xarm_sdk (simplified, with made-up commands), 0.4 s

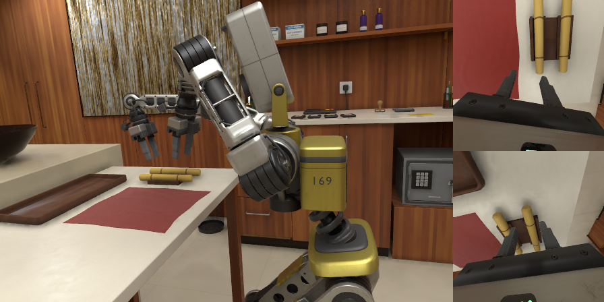R 542 -206 81, -27 0 -96, -2 -100 0, 45. L 373 -89 115, 23 -6 -97, -29 -96 -1, 49. Base. Camera -78 923 341, 28 -94 -20, -96 -27 -7
right.set_servo_cartesian([542.1, -205.5, 81.3, 179.9, 15.5, -1.4])
right.set_gripper_position(348)
left.set_servo_cartesian([372.9, -89.0, 115.3, -179.5, -13.9, -17.3])
left.set_gripper_position(377)
base.move(0.0, 0.0, 0.0)

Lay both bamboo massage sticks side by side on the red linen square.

right.set_servo_cartesian([542.2, -205.2, 81.3, 179.9, 15.5, -1.4])
left.set_servo_cartesian([372.0, -126.8, 82.4, -180.0, -15.7, -1.6])
left.set_gripper_position(346)
base.move(-0.2, 0.0, 0.0)
